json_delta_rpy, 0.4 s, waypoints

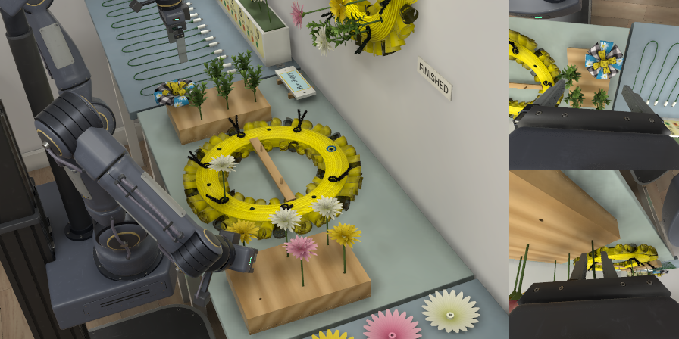R 278 -363 88, 48 52 -71, -74 67 0, 26. L 325 301 235, 0 0 -100, 0 100 0, 110. Base. Camera 59 -1425 1136, 19 77 -61, 94 -31 -10

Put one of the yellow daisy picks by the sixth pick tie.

{"right": {"position": {"x": 0.0, "y": -0.3, "z": 0.4}, "rotation": {"roll": -0.2, "pitch": 0.0, "yaw": 0.4}, "grip": 0.00}, "left": {"position": {"x": -0.5, "y": 0.2, "z": 0.7}}, "base": {"forward": 0.6, "left": -0.3, "turn_left": 0.0}}
